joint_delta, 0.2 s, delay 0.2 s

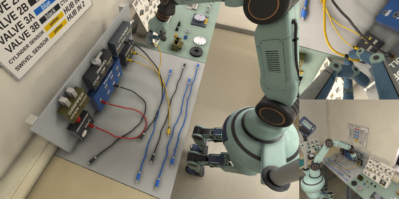R joints 27 21 87 18 48 -39, 537 -224 205, 32 1 -95, 95 5 32, 17, tips 0 28 101, 11 1 143, -11 3 143. Torso joints 216. Base. Camera 312 435 787, 17 -49 -86, -94 -34 1

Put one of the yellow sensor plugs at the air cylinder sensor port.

R476611305460564592498i480499489m520498488 B500500500
